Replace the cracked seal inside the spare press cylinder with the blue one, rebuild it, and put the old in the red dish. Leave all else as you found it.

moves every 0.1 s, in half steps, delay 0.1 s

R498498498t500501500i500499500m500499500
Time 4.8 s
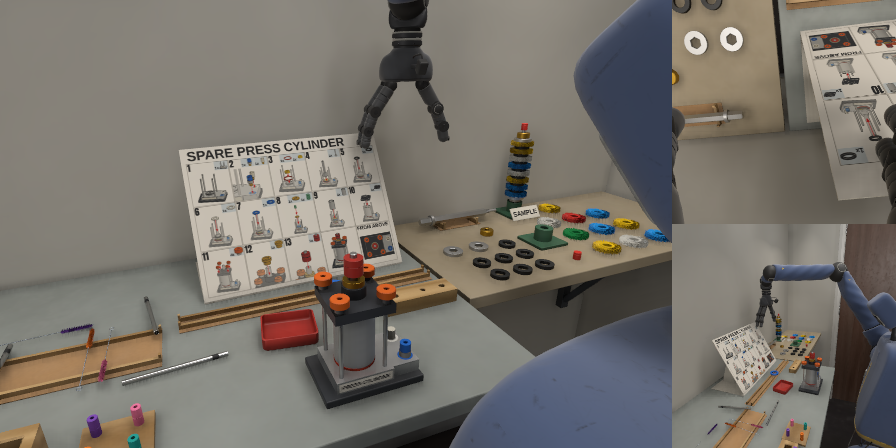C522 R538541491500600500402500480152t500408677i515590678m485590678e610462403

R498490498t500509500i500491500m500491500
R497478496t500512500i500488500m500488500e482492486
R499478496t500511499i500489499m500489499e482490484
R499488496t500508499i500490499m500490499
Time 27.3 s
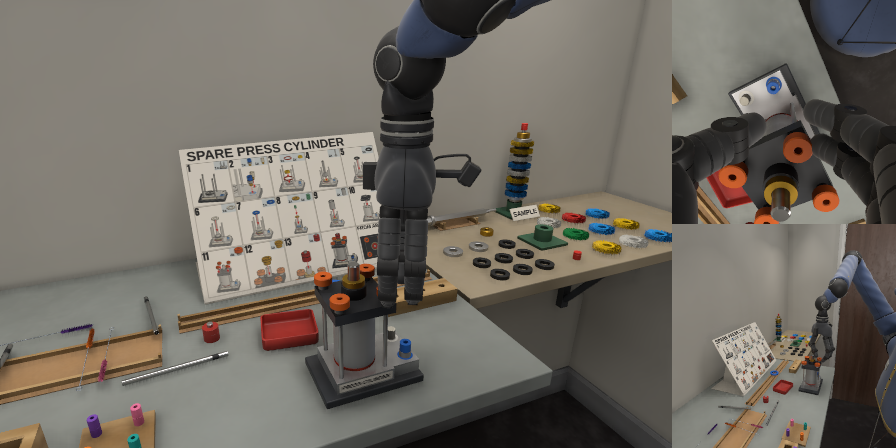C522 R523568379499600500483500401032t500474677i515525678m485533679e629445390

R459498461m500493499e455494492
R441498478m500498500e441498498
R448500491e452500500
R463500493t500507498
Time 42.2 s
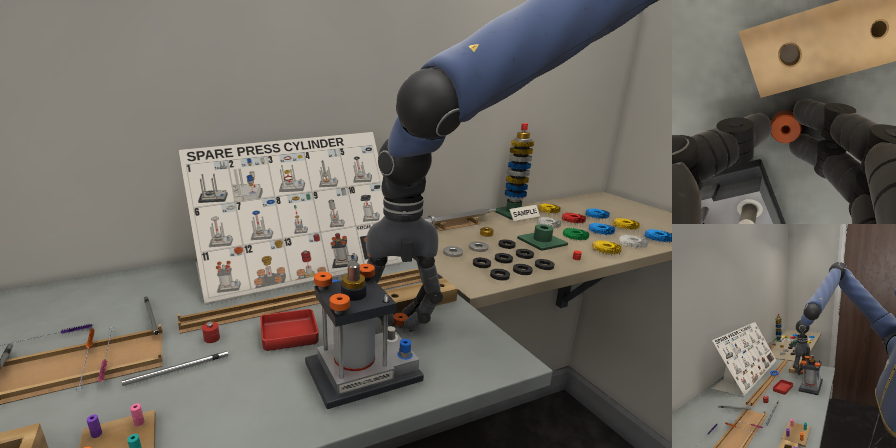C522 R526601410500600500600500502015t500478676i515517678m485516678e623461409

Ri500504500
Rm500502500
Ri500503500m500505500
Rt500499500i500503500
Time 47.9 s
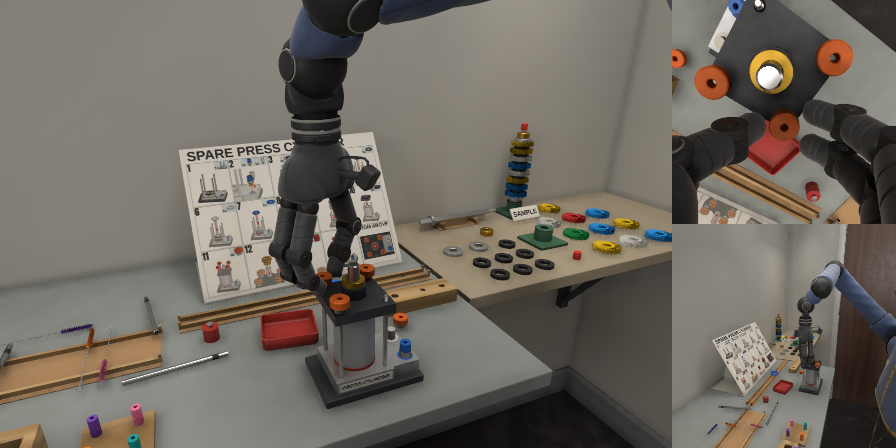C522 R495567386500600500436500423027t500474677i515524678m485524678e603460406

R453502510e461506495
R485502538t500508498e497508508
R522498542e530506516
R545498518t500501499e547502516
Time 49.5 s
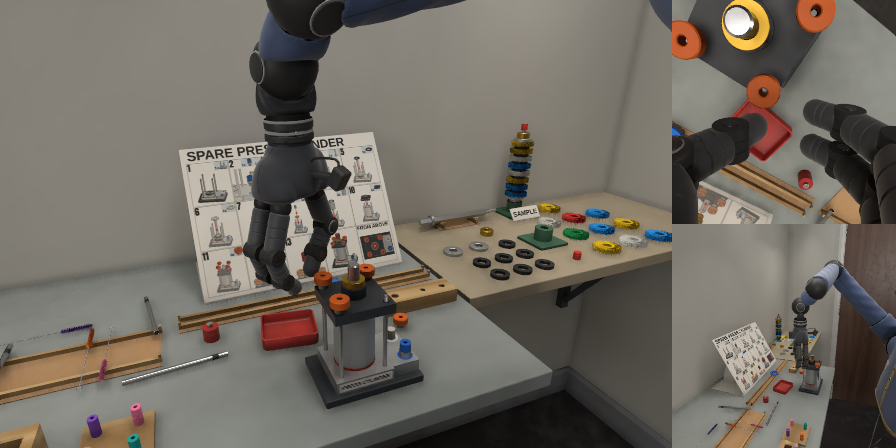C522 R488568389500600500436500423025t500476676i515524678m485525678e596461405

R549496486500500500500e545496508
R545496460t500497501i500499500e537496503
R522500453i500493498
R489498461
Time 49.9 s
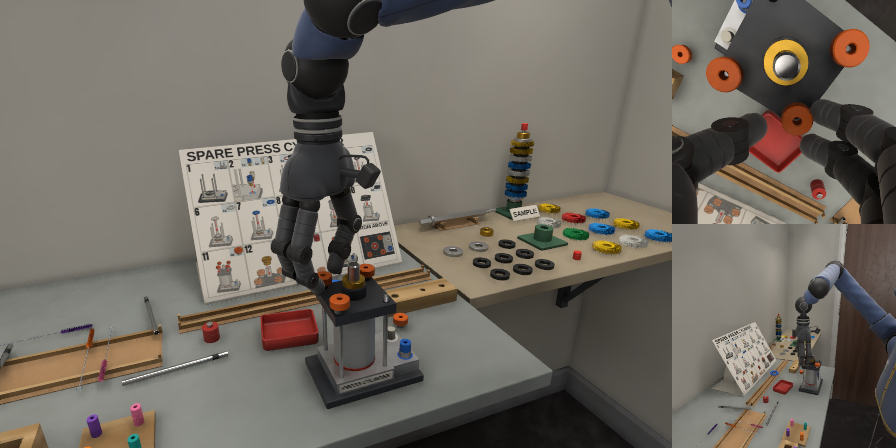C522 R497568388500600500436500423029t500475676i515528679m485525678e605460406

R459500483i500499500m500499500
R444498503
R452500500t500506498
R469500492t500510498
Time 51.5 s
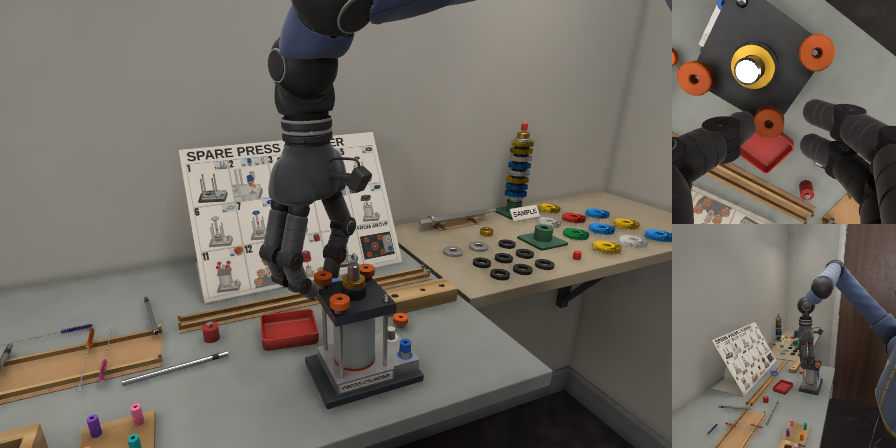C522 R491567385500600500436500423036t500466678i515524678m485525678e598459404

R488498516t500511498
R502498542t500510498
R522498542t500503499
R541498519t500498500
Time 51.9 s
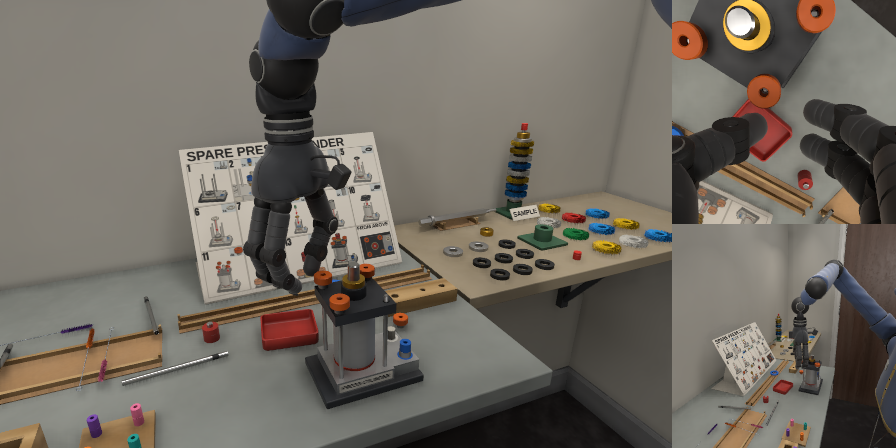C522 R488567389500600500436500423026t500476676i515525678m485525678e596460404

R551496485e547496508
R545496460e538494501
R520498453i500492498e510496497
R489500459e481500494
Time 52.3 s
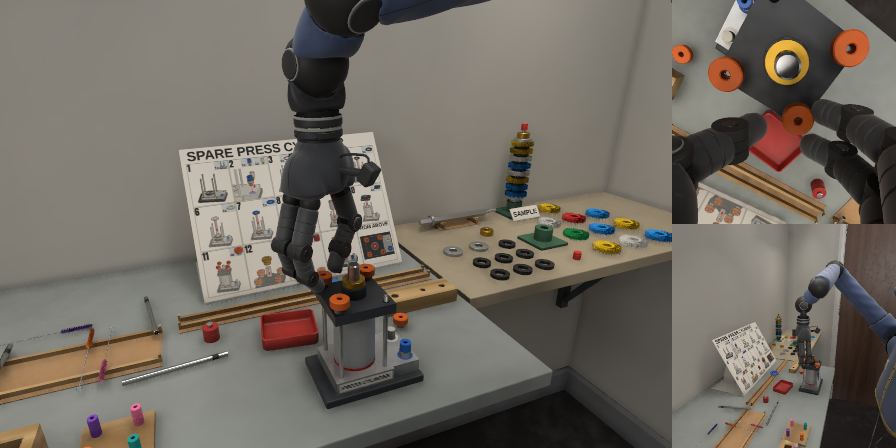C522 R497567388500600500436500423029t500475676i515528679m485525678e605460406

R459500481i500499500e459502493
R444500503e451504492
R450500501
R469500492t500510499
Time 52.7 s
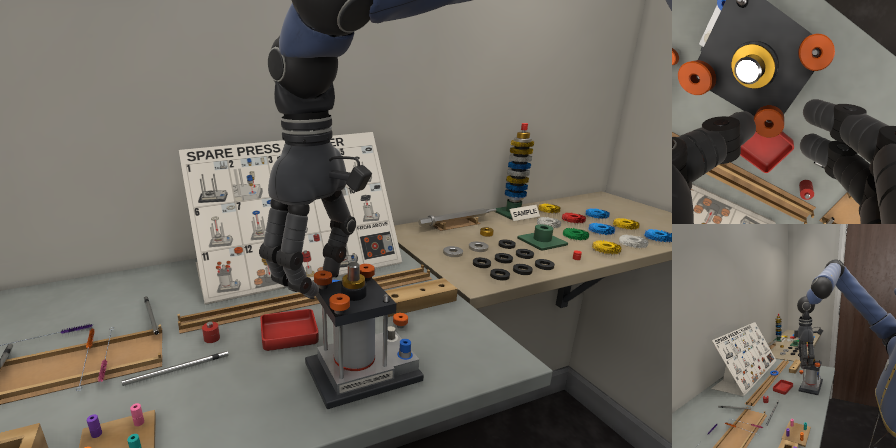C522 R491567385500600500436500423036t500466678i515525678m485525678e598459404

R488498516t500511498
R503498540t500510498
R531496520t500503499
R552492481t500498500
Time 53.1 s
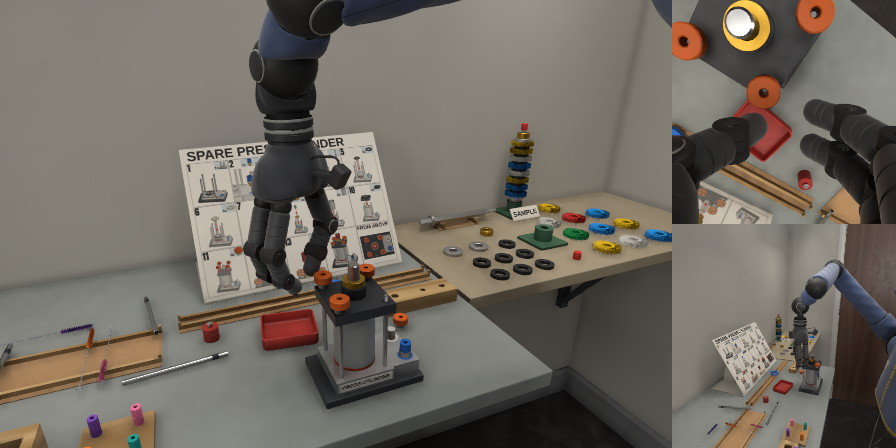C522 R488567389500600500436500423026t500476676i515525678m485525678e596460404

R541492474
R515496488
hold
hold
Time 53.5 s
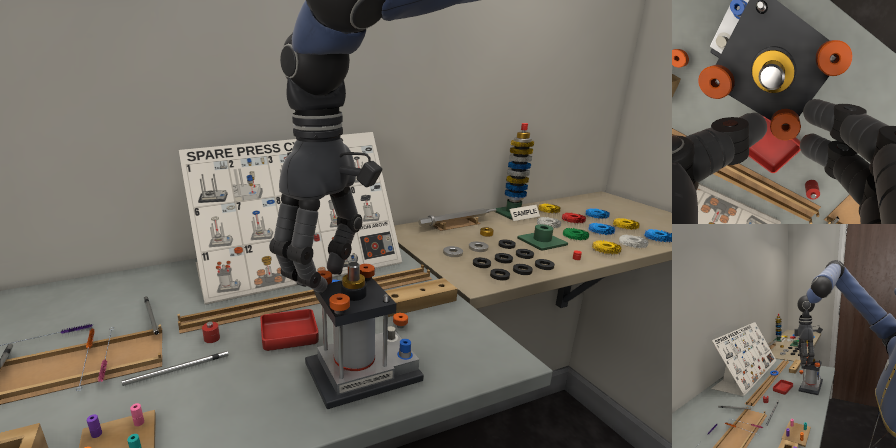C522 R496566386500600500436500423027t500475676i515525678m485525678e603460406

R468502486e469498492
R443504479e444500485
R453504508t500502500
R483504539t500508499
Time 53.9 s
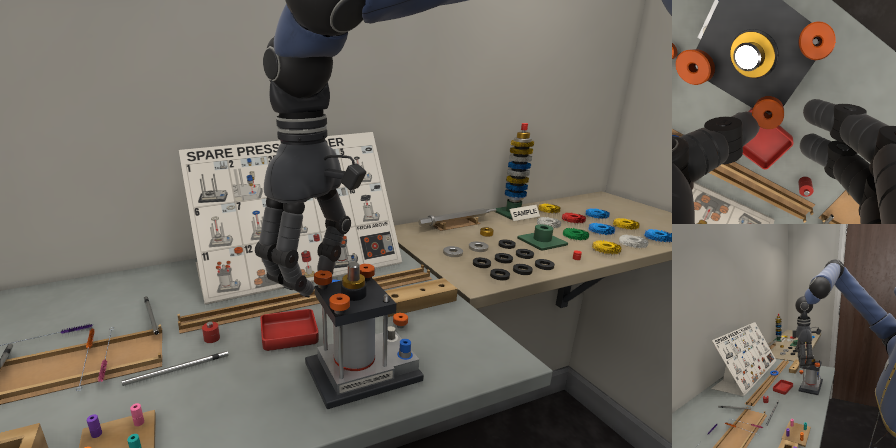C522 R490567385500600500436500423035t500467678i515525678m485525678e597459403

R522498542
R545496520t500501500
R551496487e550496510
R543498460e537494503
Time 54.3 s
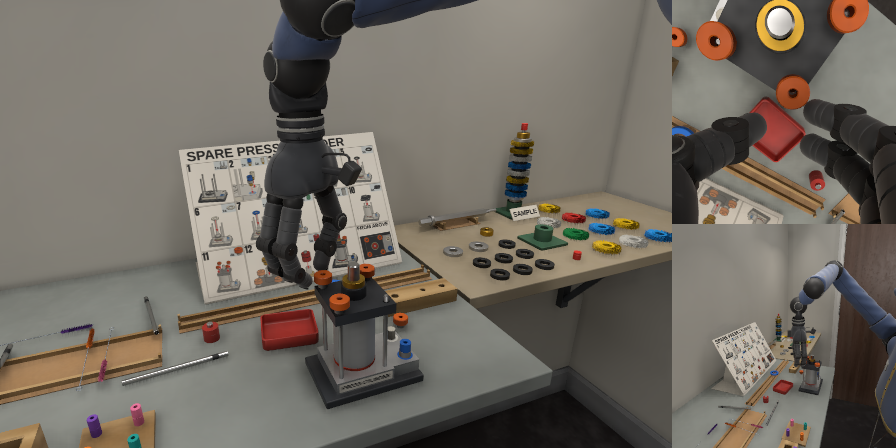C522 R492567392500600500436500423028t500474677i515526679m485525678e601461406

R520500451i500492498e510496499
R491498459
R459498483
R444500503i500500499
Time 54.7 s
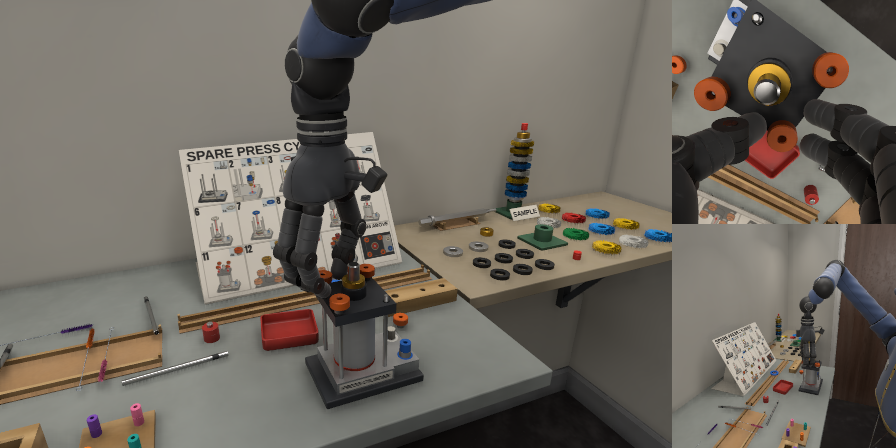C522 R496567384500600500436500423028t500474677i515525678m485525678e603459405

R450500501t500506498i500501500
R469500492t500510497i500501500
R488498516t500510497
R502498542t500509498e511504509
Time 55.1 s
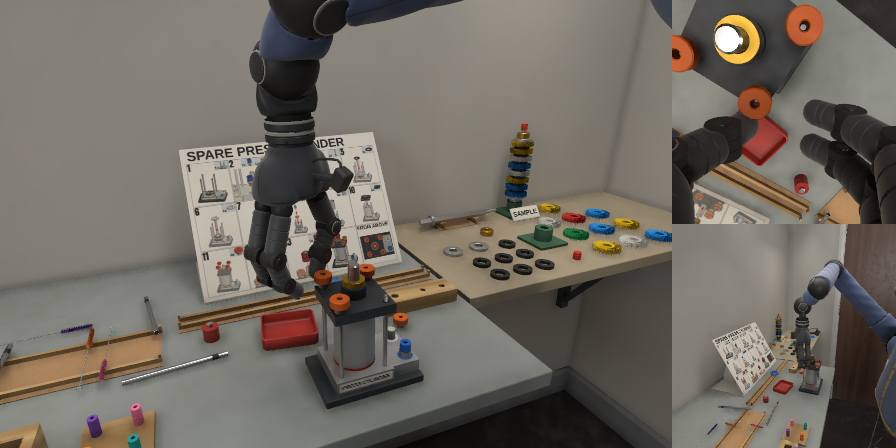C522 R488567385501600500436500423033t500469677i515525678m485525678e595460403

R522498542t500503500e530502510
R541496519t500499501e544502512
R551496487t500497501e548500512
R545498462i500499500e537496505
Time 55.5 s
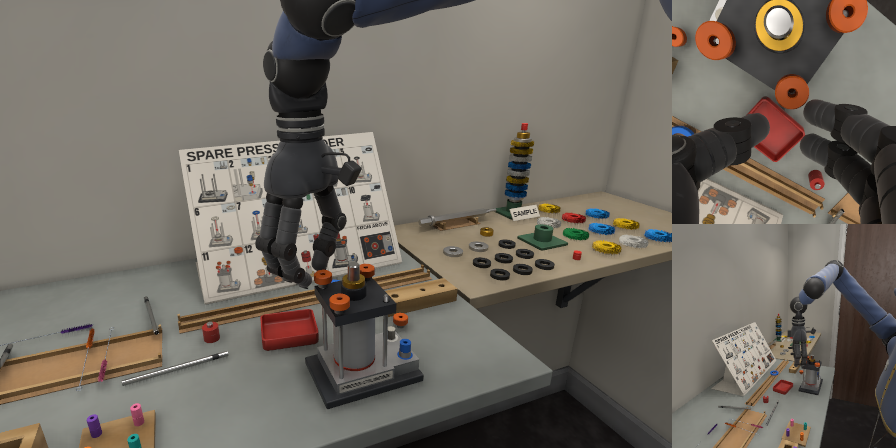C522 R492567392500600500436500423026t500477676i515526678m485525678e601460405

R522500453i500492499
R493498459
R482496486i500498500
R488494514
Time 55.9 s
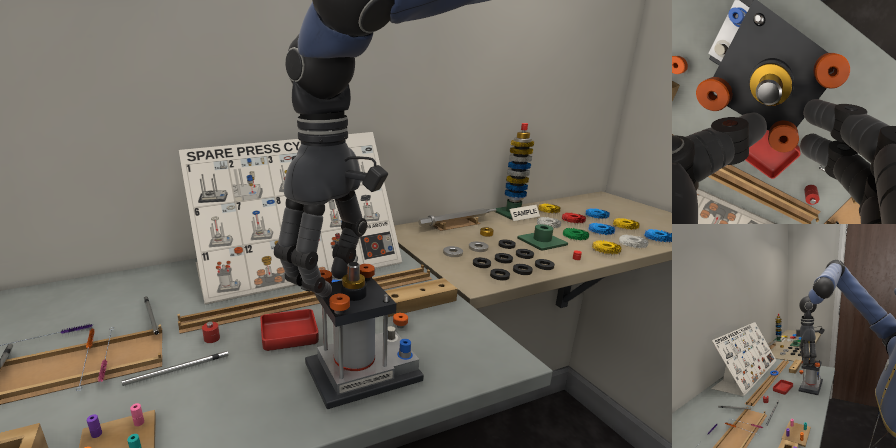C522 R497567384500600500436500423028t500474677i515524678m485525678e604459405

R494494517i500501500
hold
hold
hold
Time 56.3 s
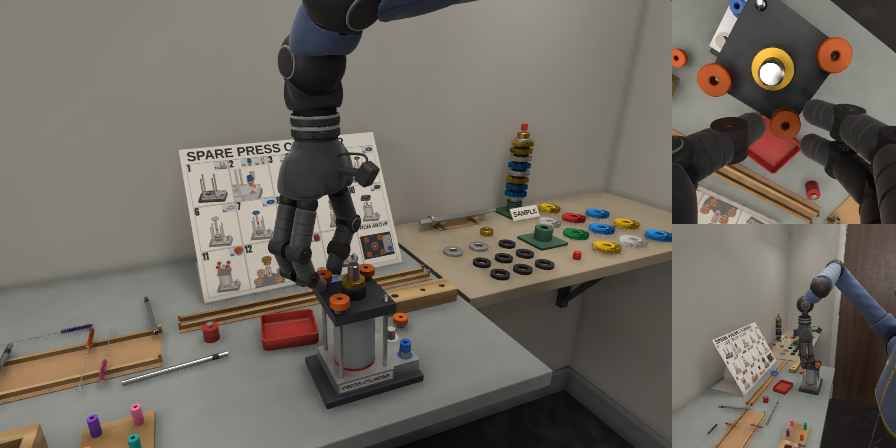C522 R495566387500600500436500423028t500474677i515524678m485525678e603459405

hold
R468502486
R443504481
R453502508e461504493
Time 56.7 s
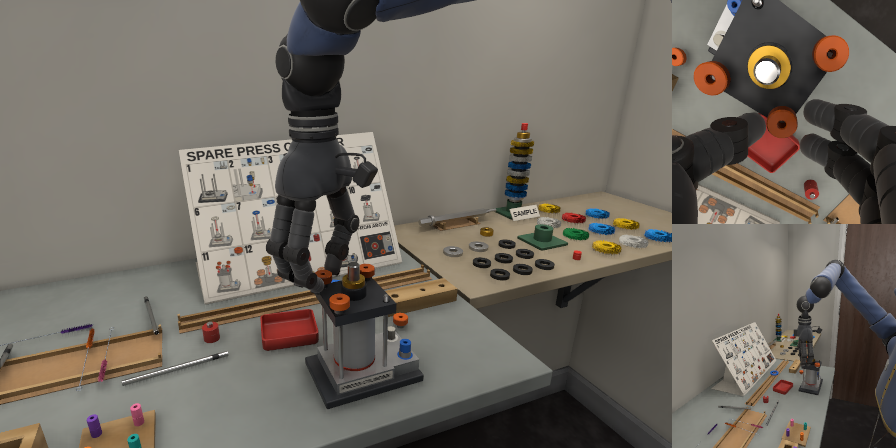C522 R493567386500600500436500423030t500472677i515525678m485525678e600459405

R485500538t500508498e498504502
R521498540t500504499e530504512
R545498520t500501500e547502516
R551496487
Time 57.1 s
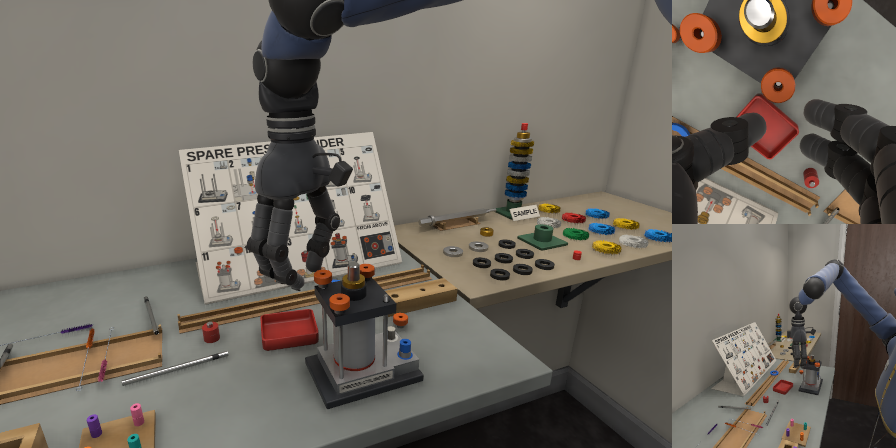C522 R489567391500600500436500423028t500475676i515525678m485525678e598460404

R543496462t500499500
R518496465i500492498
R487494481
Ri500498500
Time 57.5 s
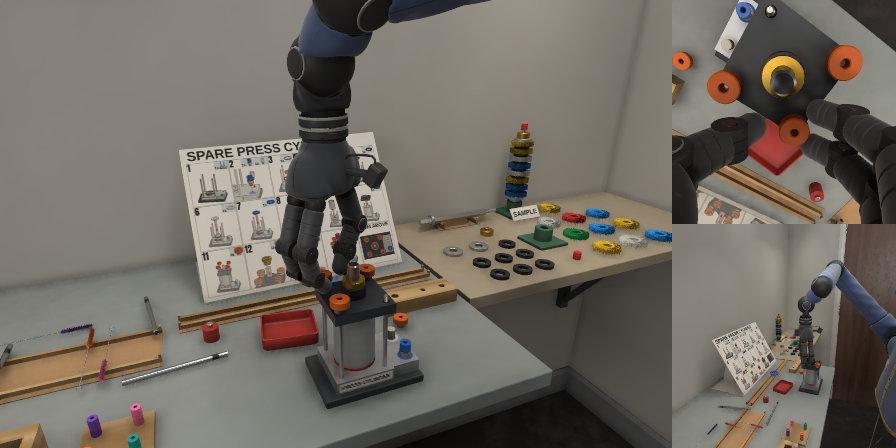C522 R497567387499600500436500423029t500474676i515526678m485525678e605459405

R492498497
hold
hold
R468500486
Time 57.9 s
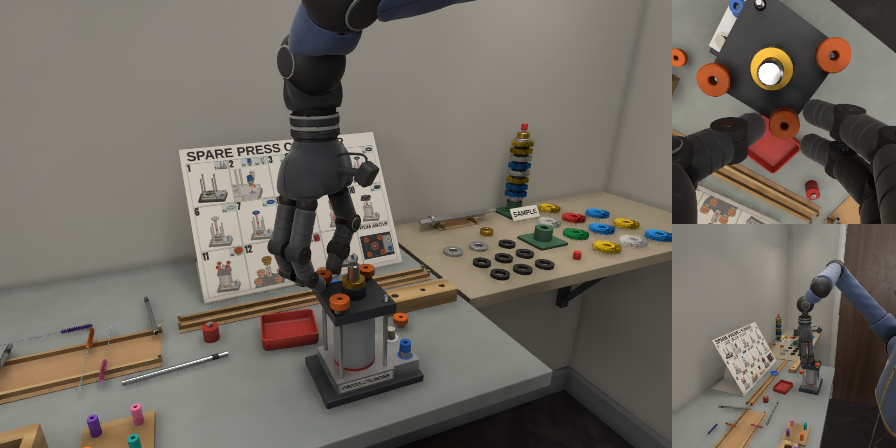C522 R495566386500600500436500423028t500474676i515524678m485525678e603459405

R441504482i500501500e444502487
R453504508
R486500534t500507499
R533494518
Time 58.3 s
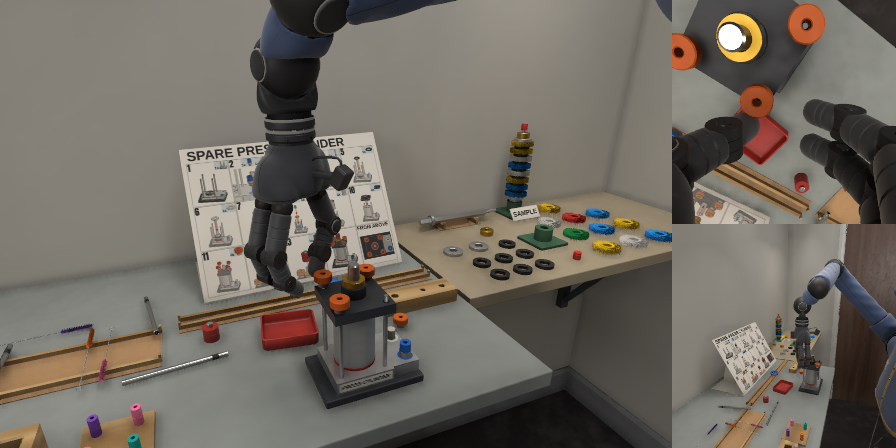C522 R487567386501600500436500423031t500471677i515525678m485525678e595459403

R556492482t500501500
R541494474
hold
R497500496
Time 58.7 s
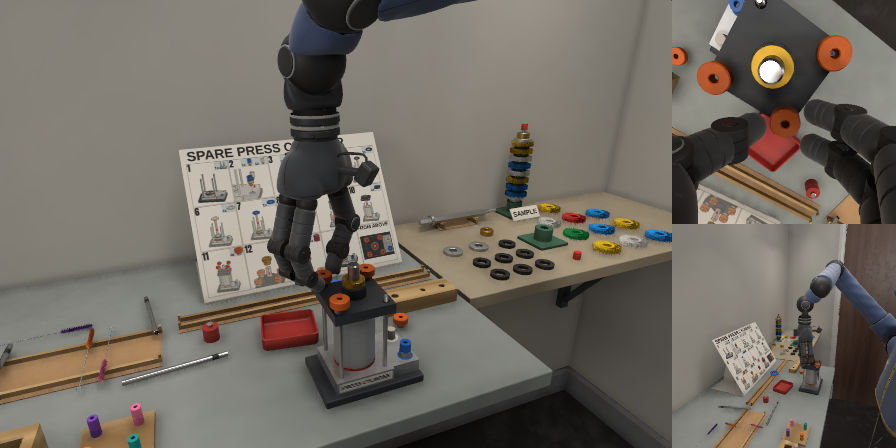C522 R496566386499600500436500423028t500474677i515525678m485525678e603459405

hold
R496498497
R468500486e469500492
R443504481e446502487
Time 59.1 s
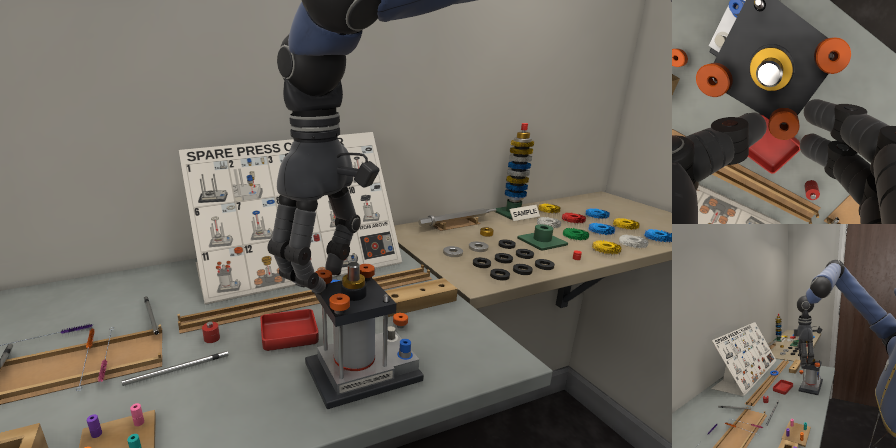C522 R495566386500600500436500423028t500474677i515525678m485525678e603459405

R453504510e463506495
R485502536t500508498e497508508
R530494516t500504499e536502513
R556492482t500501500e554496513
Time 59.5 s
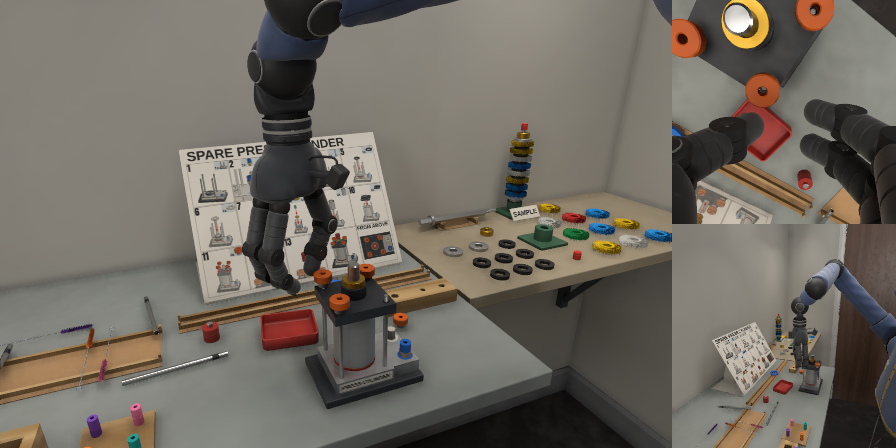C522 R487567389501600500436500423029t500473677i515525678m485525678e596460403

R543492476
R513496488
hold
hold
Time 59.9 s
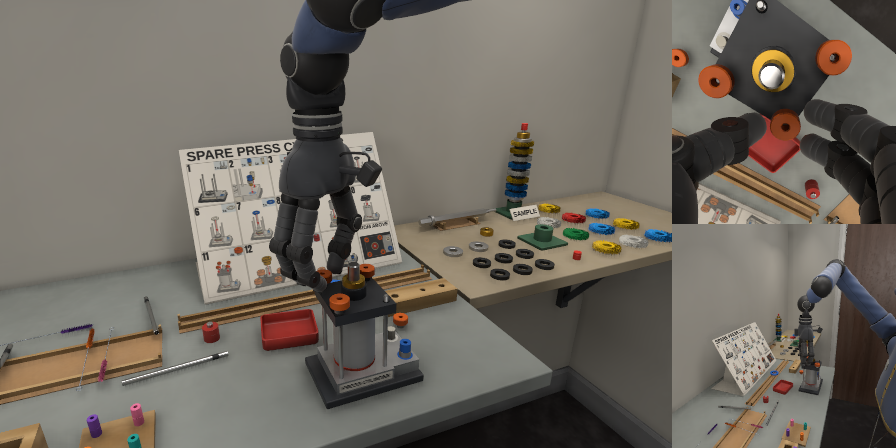C522 R495566386500600500436500423028t500474677i515525678m485525678e603459405

R470500486
R443502481
R453502508
R484502534t500508498
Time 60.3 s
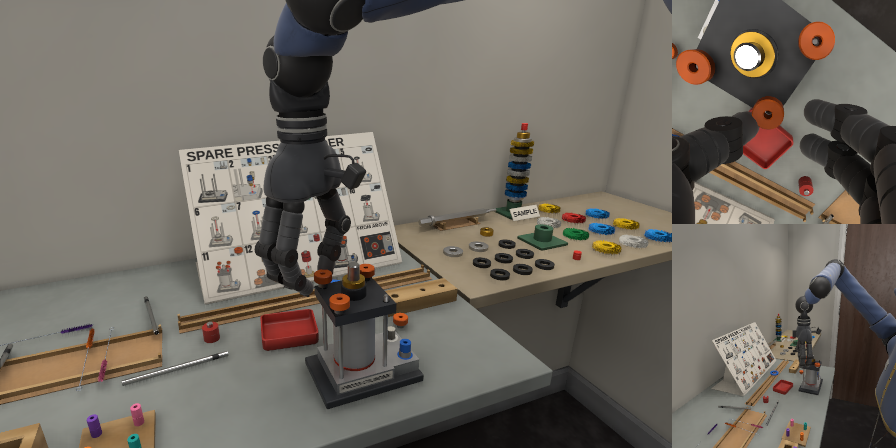C522 R490567385500600500436500423035t500467678i515525678m485525678e597459403

R531496518t500503499e536500509
R556492482e555494507
R543492474
Rt500499500
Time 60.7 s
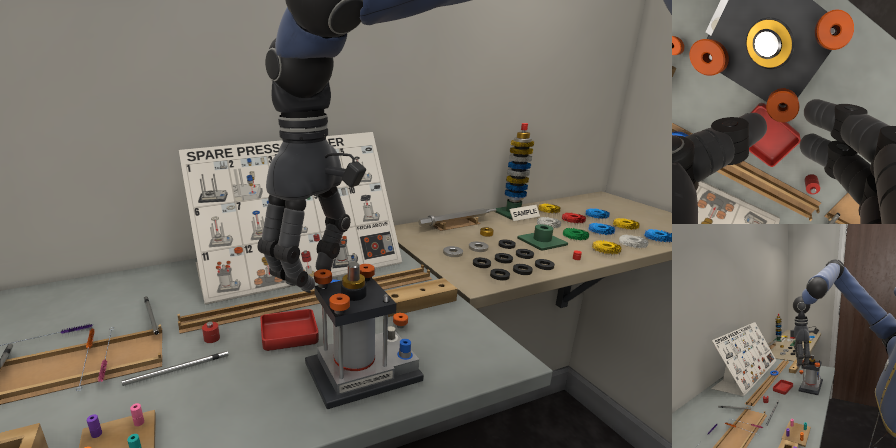C522 R494567388500600500436500423028t500475676i515525678m485525678e602459404

R496500497
hold
R500498498500506500500t500503500i500496500m500497500
R502498498500534500500t500504499i500496499m500497499
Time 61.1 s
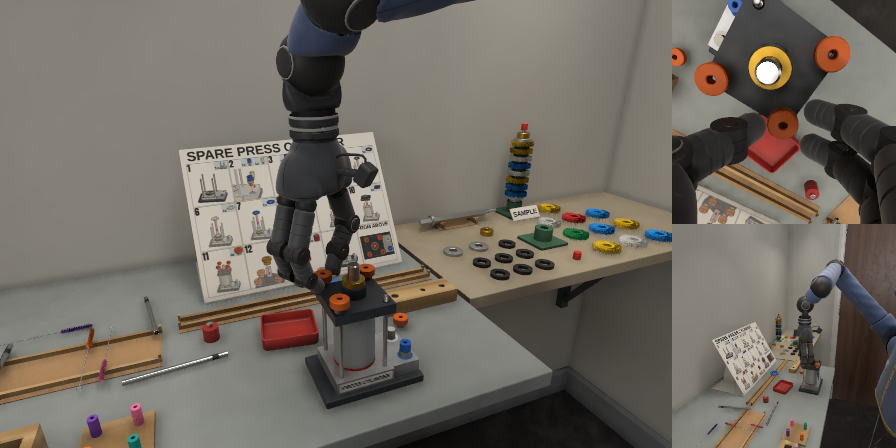C522 R495567386500600500436500423029t500474676i515525678m485525678e603459404

R502500498500566500500t500502500i500497500m500498500e498518518
R499502496500580500500t500504499i500496499m500496499
R499500496500578500500t500509497i500493498m500493498e501494496
R502500498500550500500t500514495i500490497m500489497
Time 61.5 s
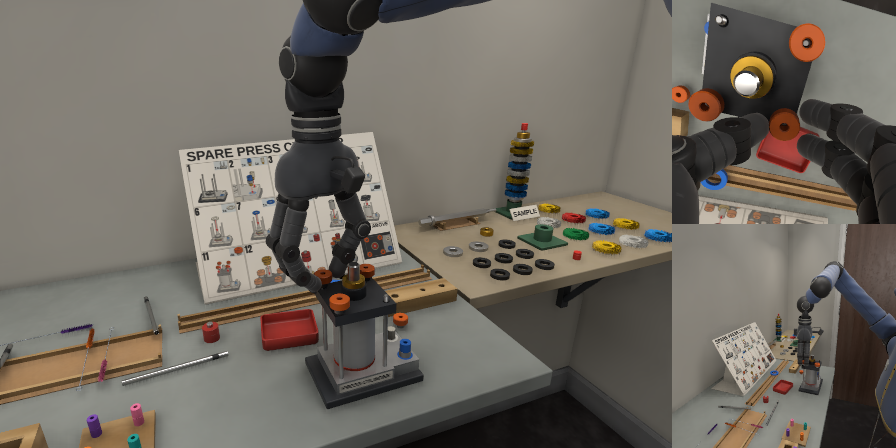C522 R495567386500600500410500456022t500477676i515521678m485521678e603462408

R501496496502520500500t500514495i500490497m500490497e503492492
R499498496500502500500t500515494i500489496m500492497
R499498496500488500500i500488496m500493498
R498496498500454500500i500488496m500494498
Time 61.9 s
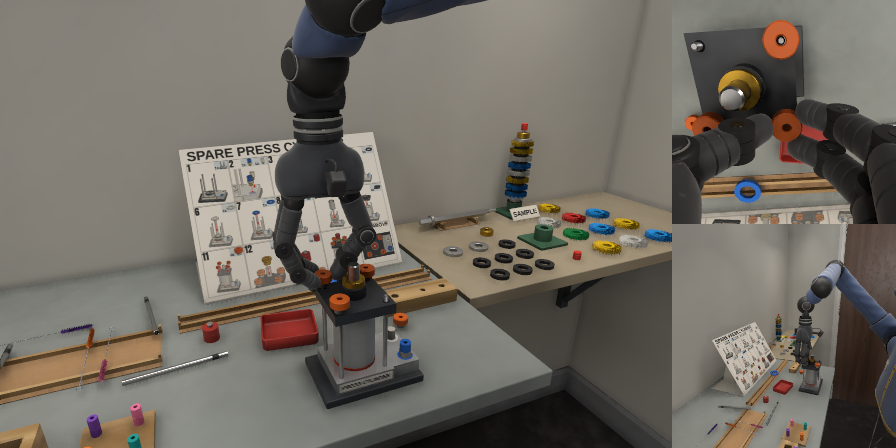C522 R496567387500600500403500477013t500481675i515518677m485514676e604459405

R498494498500422500500t500514495e501480480
R496494499500406500500i500487496
R496494499500402500500m500494498e501476474
R496492499500404500500
